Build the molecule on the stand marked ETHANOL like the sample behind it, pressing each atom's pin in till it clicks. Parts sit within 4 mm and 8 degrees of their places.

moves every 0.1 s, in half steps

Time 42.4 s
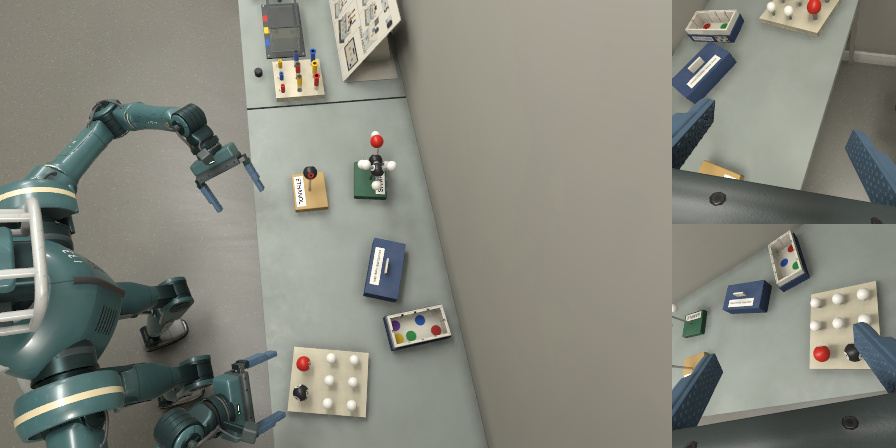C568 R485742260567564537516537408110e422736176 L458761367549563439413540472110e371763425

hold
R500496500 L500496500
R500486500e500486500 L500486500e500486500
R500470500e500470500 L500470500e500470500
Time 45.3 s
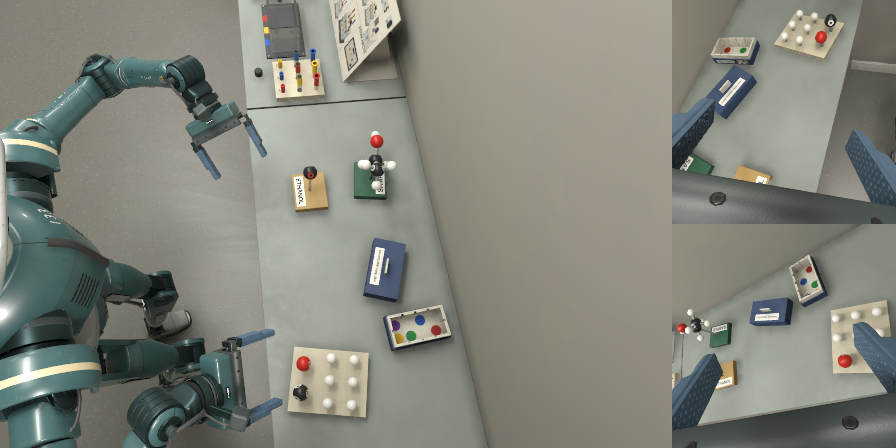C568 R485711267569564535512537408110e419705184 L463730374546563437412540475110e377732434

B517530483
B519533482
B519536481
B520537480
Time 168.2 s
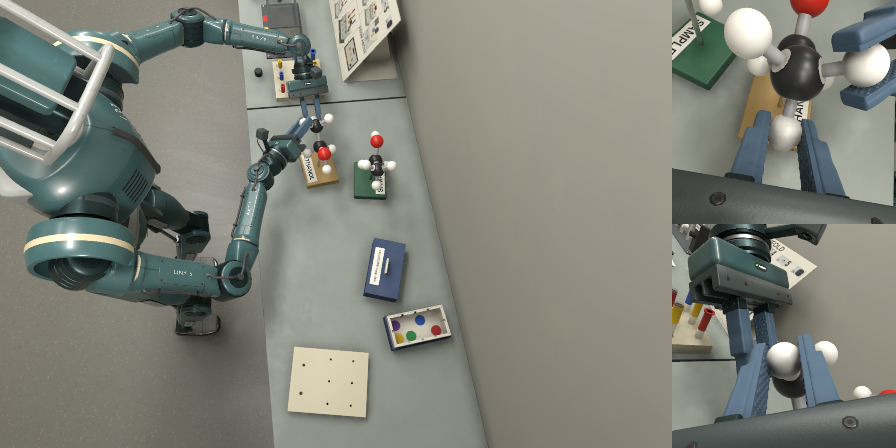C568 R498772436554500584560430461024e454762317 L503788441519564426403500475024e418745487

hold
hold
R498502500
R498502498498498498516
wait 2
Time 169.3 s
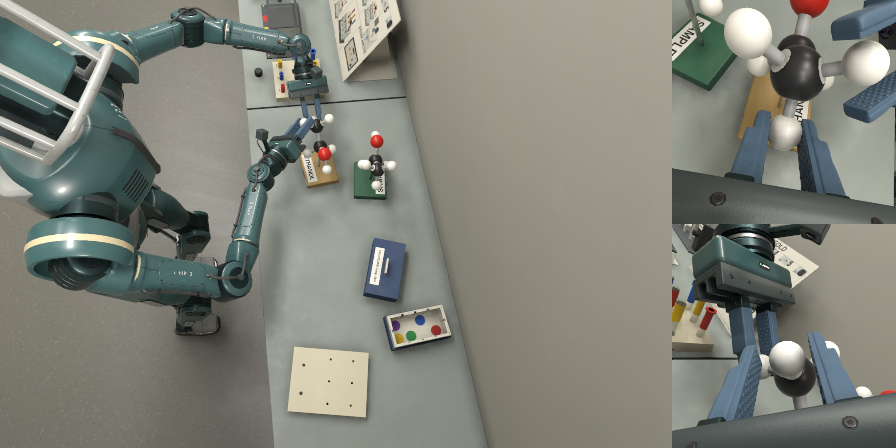C568 R498773436553500585560429462040e455761316 L503788441519564426403500475024e418744487

R482498471
R476496458
R475480444
R478462435 L500500500500500500516
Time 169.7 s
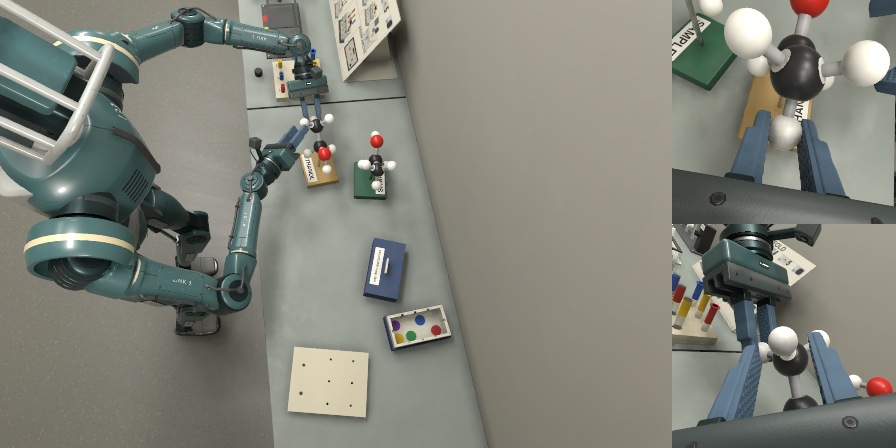C568 R493771428553501585560430462040e455761307 L503788441519564426403500475024e418745487

R489436429
R497420429
R505416436
R506424446 L498500500
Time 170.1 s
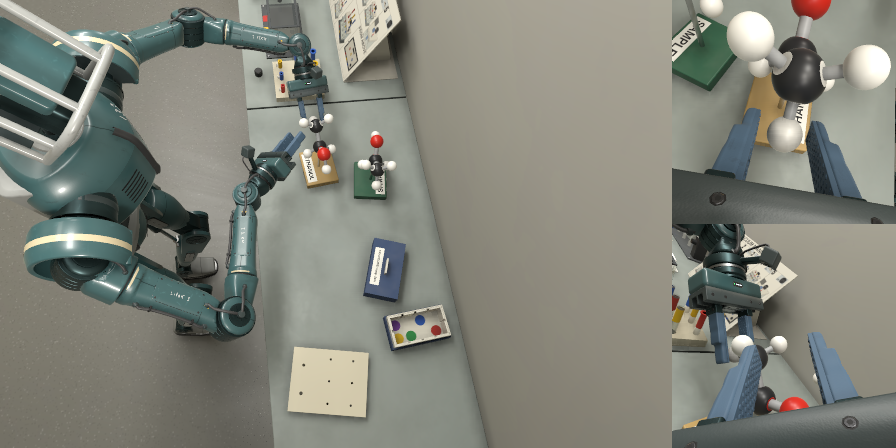C568 R492756413553501585560429463040e459750292 L503788441519564426403500475040e418745487

R507442460 L498498502
R504462477 L498494509
R502482489 L495486517
L493476526
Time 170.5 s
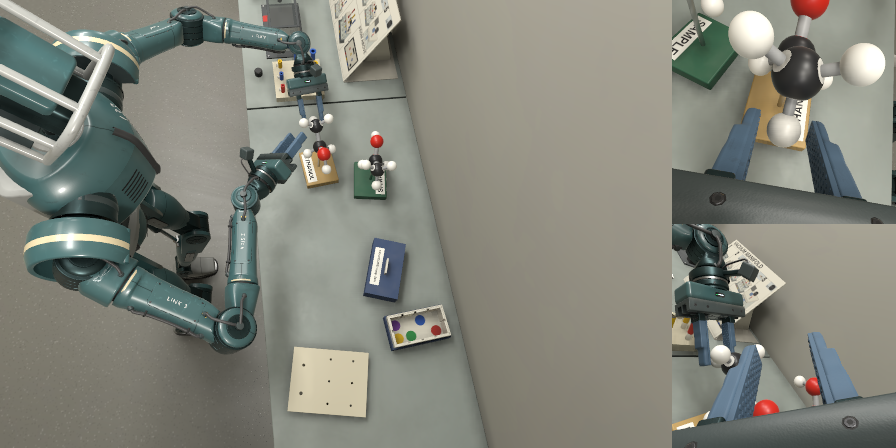C568 R493748407553501585560429463040e461743286 L502787443519564426403500475040e417744487

L484468535
L473462542
L455460541
L437462534
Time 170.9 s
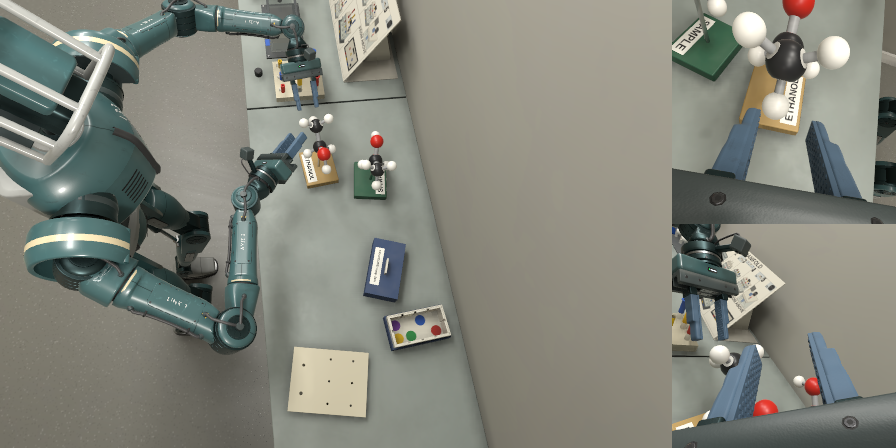C568 R493748407553500585560429462040e461743286 L497779451519564426403500475040e411740492

L429470525
L432476517
L447484510
L466490504
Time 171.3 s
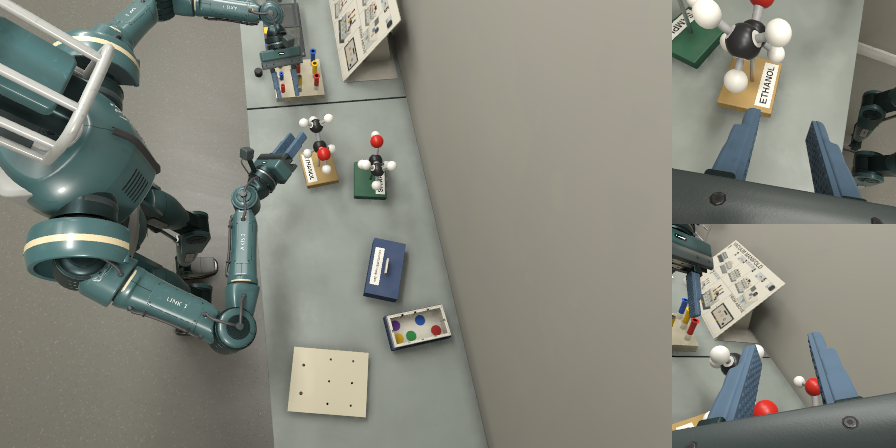C568 R493748407553500585560429462040e461743286 L483774455519564426403500475040e398733499

L484496501
hold
hold
hold
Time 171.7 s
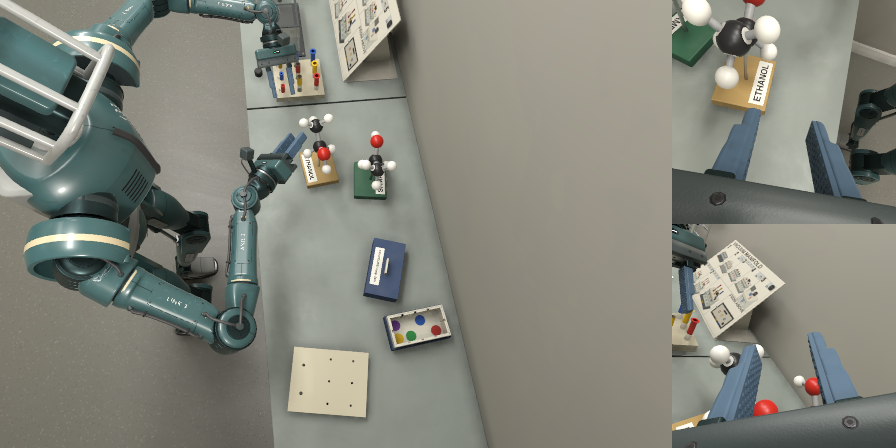C568 R493748407553500585560429462040e461743286 L481774455519564426403500475040e396732500

hold
hold
hold
hold
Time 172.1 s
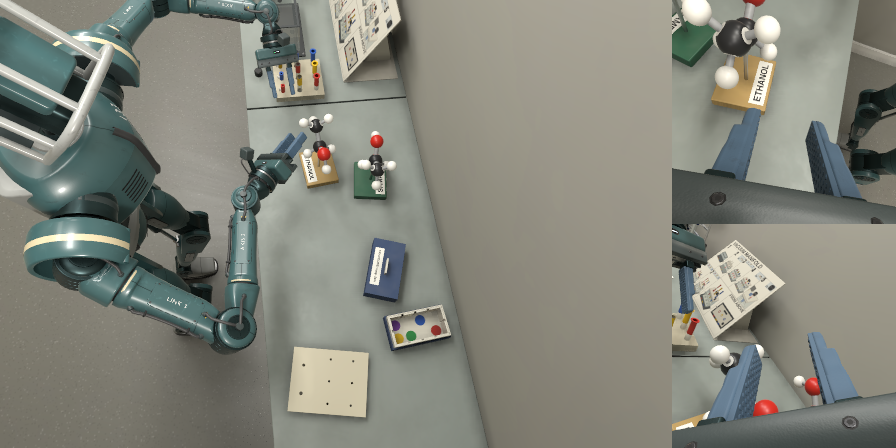C568 R493748407553500585560429462040e461743286 L481774455519564426403500475040e396732500

hold
hold
hold
hold
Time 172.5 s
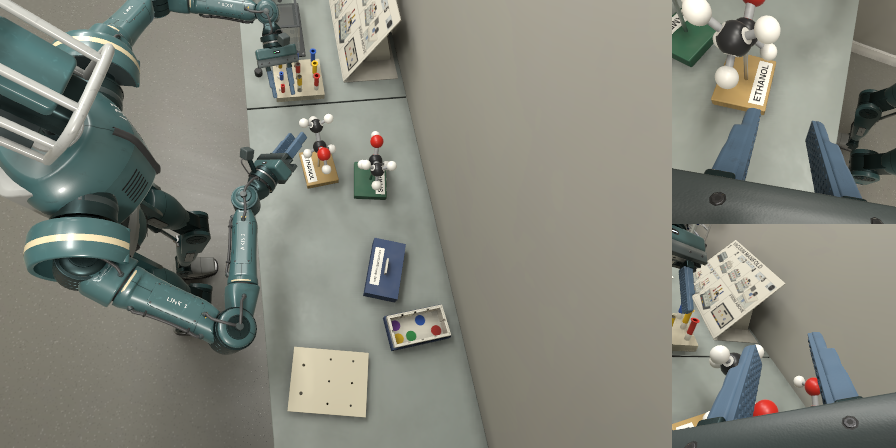C568 R493748407553500585560429462040e461743286 L481774455519564426403500475040e396732500

done
